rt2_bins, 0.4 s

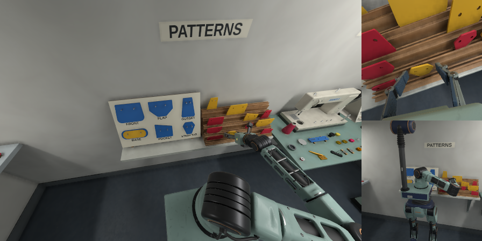R 425 -328 72, 70 -7 -71, -11 -99 0, 86. Base. Head -10 48. Camera -2 121 771, 66 -12 -74, -18 -98 0

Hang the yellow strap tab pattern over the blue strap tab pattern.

0 128 128 128 128 128 128 141 128 128 128 128 128
